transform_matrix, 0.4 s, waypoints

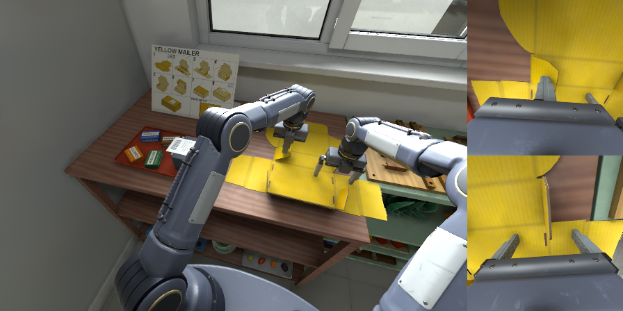R 560 -186 15, 0 0 -100, 4 -100 0, 110. L 608 2 47, 0 0 -100, 4 -100 0, 0. Base. Head 18 48. Camera 47 25 596, 64 21 -74, 32 -95 0
right matrix: 0.999 0.038 0.001 0.560 0.038 -0.999 0.001 -0.186 0.001 -0.001 -1.000 0.015; gripper: 0.110
left matrix: 0.999 0.041 0.001 0.608 0.041 -0.999 0.001 0.002 0.001 -0.001 -1.000 0.047; gripper: 0.000
base: 0.000 0.000 0.000
head: 0.322 0.836

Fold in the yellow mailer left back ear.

right matrix: 0.999 0.039 -0.001 0.559 0.039 -0.999 0.000 -0.186 -0.001 0.000 -1.000 0.006
left matrix: 0.999 0.041 0.002 0.609 0.041 -0.999 0.000 -0.016 0.002 0.001 -1.000 0.019
head: 0.319 0.836
